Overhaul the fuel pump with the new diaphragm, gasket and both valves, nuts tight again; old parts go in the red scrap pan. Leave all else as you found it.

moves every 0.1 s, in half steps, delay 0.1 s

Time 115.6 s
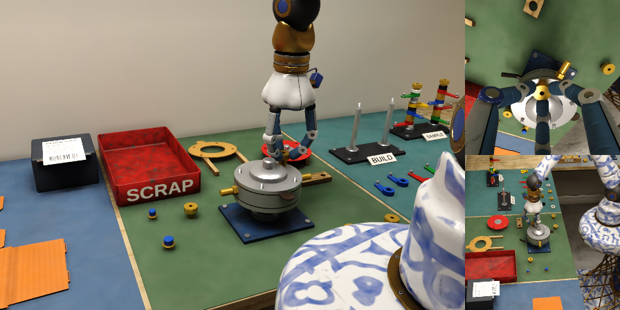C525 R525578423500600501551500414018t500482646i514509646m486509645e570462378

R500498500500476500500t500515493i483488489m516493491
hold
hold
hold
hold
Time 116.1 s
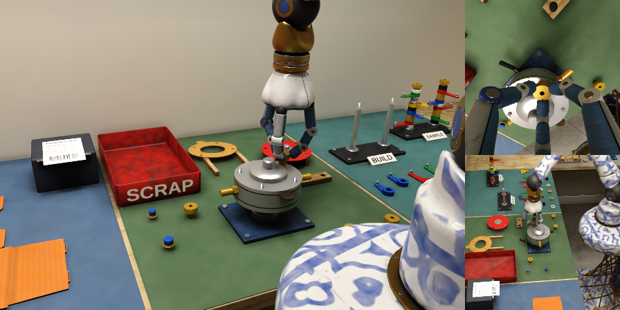C525 R525578423500600501560501420018t500482646i514509646m486509645e571463379

hold
R501496497
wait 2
R499496498498506501500t500511495i486491492m512494494
R500496500498514501500t500504499i495497498m504498499
R502496499500528500500t500499500i500501500m499500500
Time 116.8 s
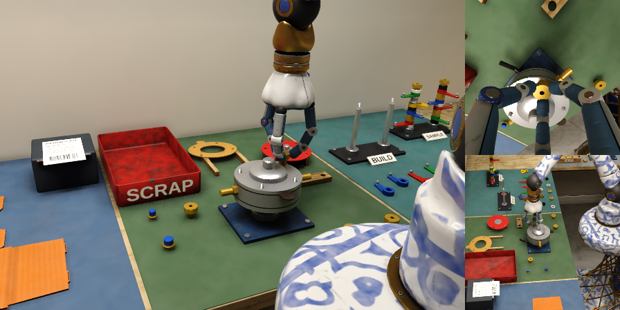C525 R525578423500600500556500417019t500481646i515509646m486509646e571463379

R501496497502544499500t500499500i501501500m499500500
R499496498500576500500t500498499i501501499m499501499
R500496500500604500500t500499499i501501499m498501499
R501498502500614500500t500499499i502501500
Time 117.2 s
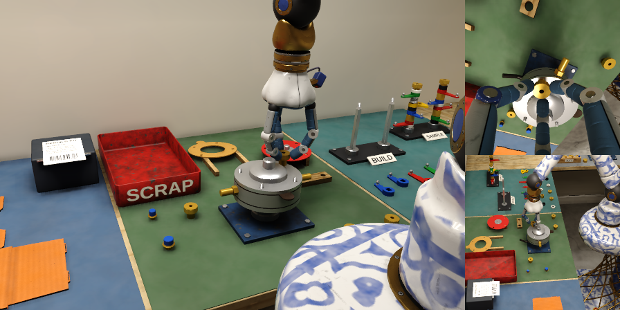C525 R525577423500600500505500400024t500479646i516510646m484510645e566461376

R500500500500616500500m498501500
R500500500500618500500t500499500i503501500m498501501
R500500500500618500500m498501501
R500498500500618500500m498501501
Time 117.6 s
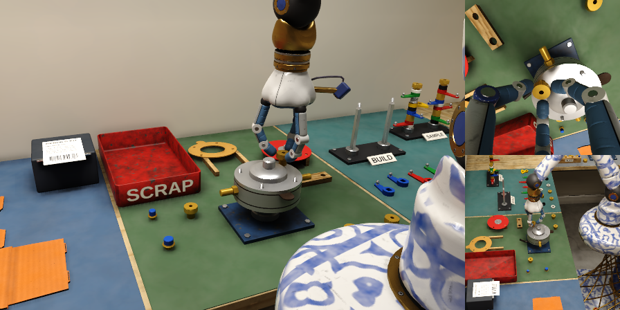C525 R525577423500600500426500432028t500478646i519512646m482511646e560459374

R500498500500616500500t500499501m498501501
R500500500500616500500
R500500500499616498500
R500500500499616498500
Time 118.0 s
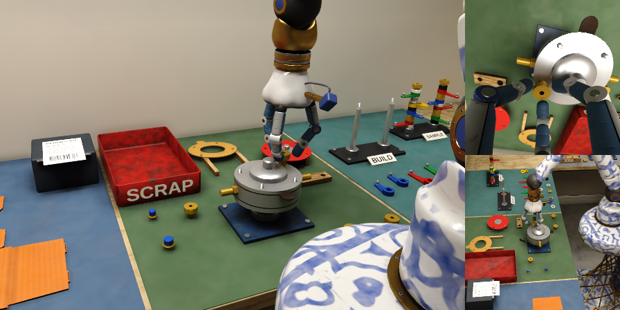C525 R525577423500600500401500514030t500477647i520512646m480512646e554458371

R500500500500618500500
R500498500500616500500
R502498499500616500500
R500500500500616500500
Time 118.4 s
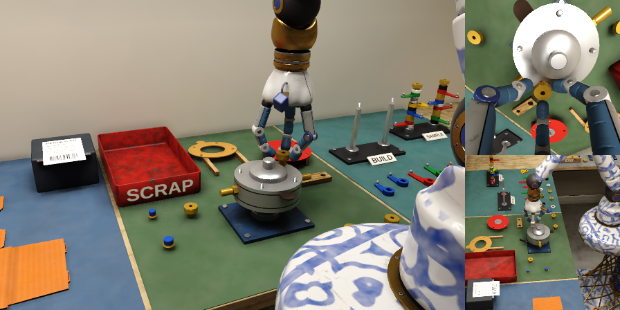C525 R526577423500600500448500585030t500477647i520512646m480512646e548457369

R500500500500616500500
R500500500500618500500
R500500500500618500500
R500500500500618500500
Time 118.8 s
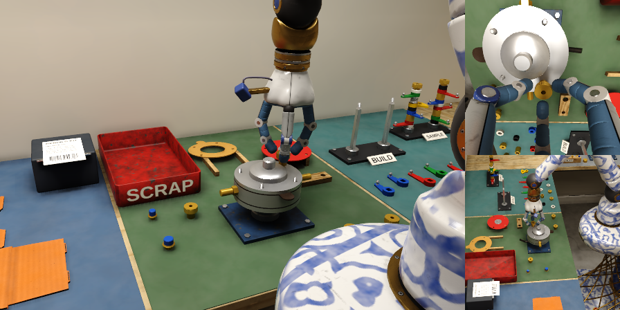C525 R526577423500600500532500595030t500477647i520512646m480512646e543457367

R500500500500616500500
R502500499500616500500
R502500499500616500500
R500500500499618498500
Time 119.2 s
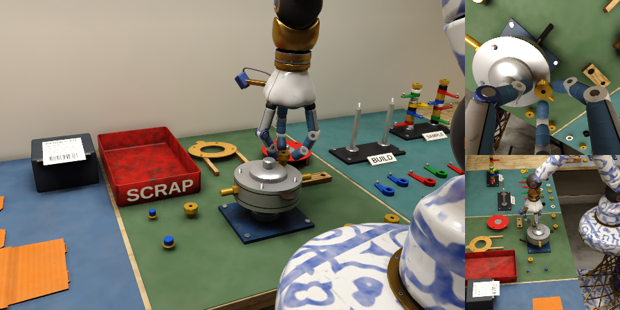C525 R526577423499600500593500536030t500477647i520512646m480512646e538457365

R499500498499618498500
R500498500502616499500
R500498500502616499500
R500500500500616500500e477506494
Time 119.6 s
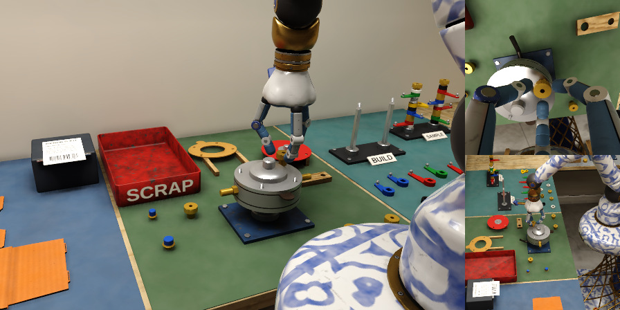C525 R526577423500600501592500460030t500477647i520512646m480512646e533458364

R500502500500616500500
R500502500500618500500
R500502500499610498500e445520486
R498500501500568500500
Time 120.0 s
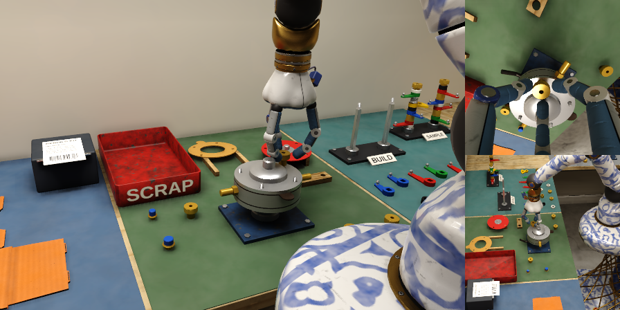C525 R526577423500600500519500402030t500477647i520512646m480512646e524461361

R498500501500524500500
hold
hold
hold
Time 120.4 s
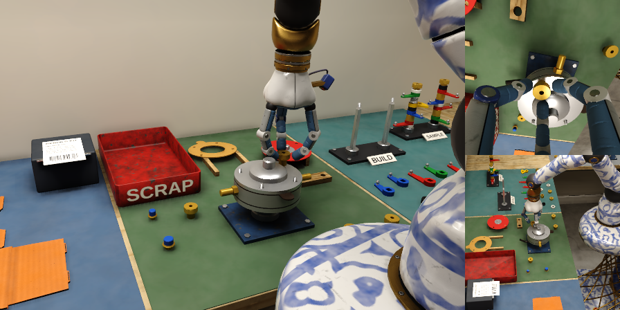C525 R526577423500600500508500400030t500477647i520512646m480512646e522462361

hold
R500500500500496500500t500506499i497498500m504497500e491504497
R500502500500492500500e486506497
R499502498500488500500t500505500m504497500e491504497
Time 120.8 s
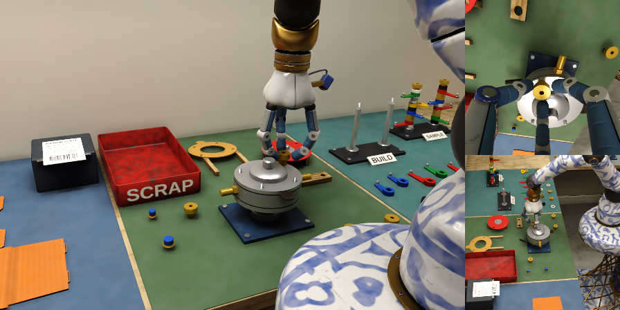C525 R526577423501600500511500401025t500480646i518511646m483510647e521463360

R500500500500486500500t500499500i497498500m504498500
R502500499500484500500i497498500
R499500498500476500500t500506497i494496497m507496496
R500500500500440500500t500512495i490494494m512493493
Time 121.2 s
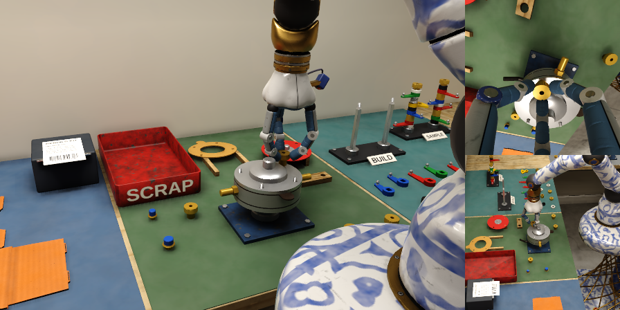C525 R526578423500600501522500402022t500479647i516509646m484509647e521463360

R500500500500402500500t500513495i489493494m513494493
R500498500500386500500i488493493m513493493
R500498500501382502500t500513494i487491492m514492492
R502498499501382502500t500514494i485490491m516490491
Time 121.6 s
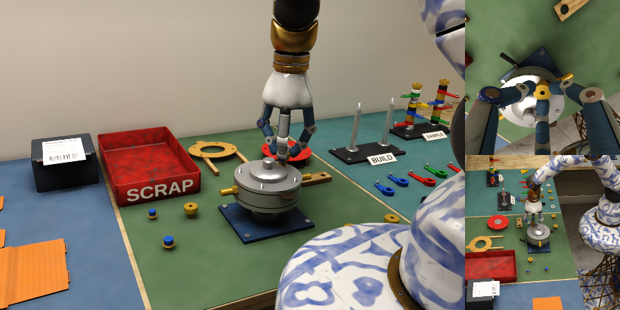C525 R526578423500600501587500450019t500482646i515509645m486508646e528460362

R500498500500382500500t500514493i484489490m517490490
R499498498500380500500
R499498498500380500500m516490490
R499498498500382500500
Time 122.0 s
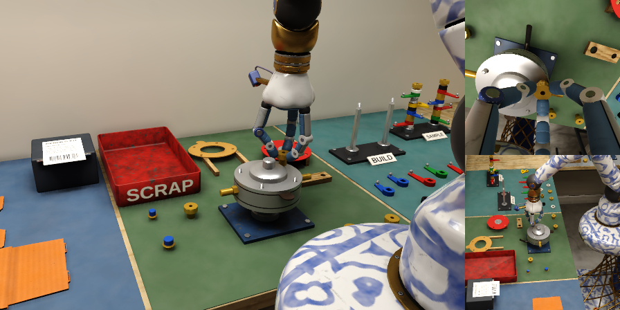C525 R526578423500600501593499536019t500482646i515509645m486509646e535458364

R499498498498382501500
R499498498498382501500
R499498498500382500500
R499498498500382500500
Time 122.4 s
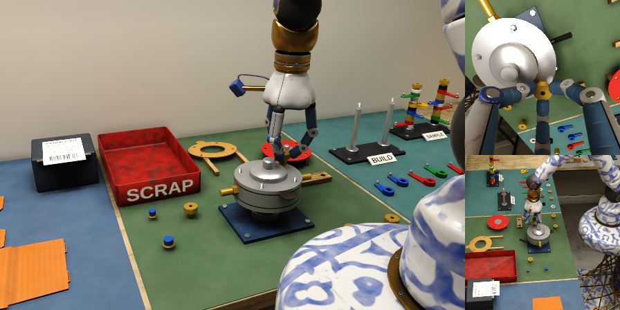C525 R526578423500600501531499595019t500483646i515510645m486509646e540457367

R499498498498380501500
R499498498498382501500
R499498496500382500500
R499498496500382500500
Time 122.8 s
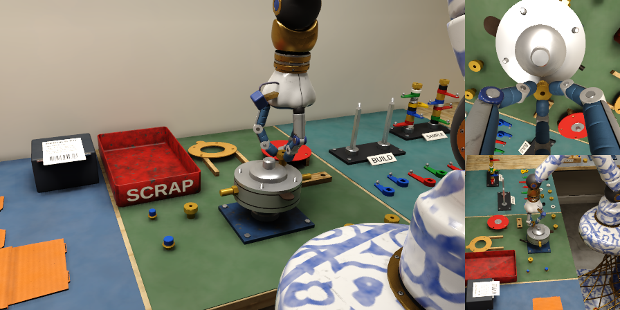C525 R526578424500600501445499584019t500483646i515510645m485509646e546457368

R499498496500382500500
R501498497500382500500t500513494i486488491m518489489
R501498497497382499500
R501498497497380499500
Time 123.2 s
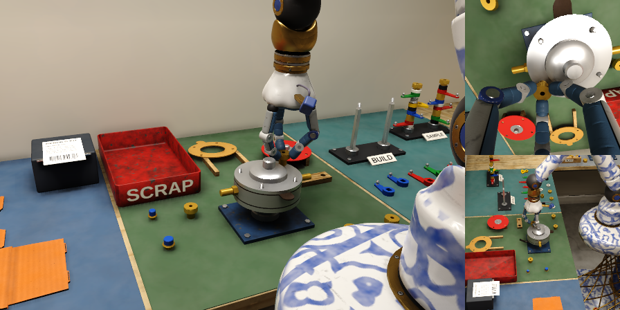C525 R525578424500600500401500510019t500482646i514509645m485508646e551457371

R501498497500382500500
R502498496500382500500e534502511
R502498496500382500500
R501498497500382500500
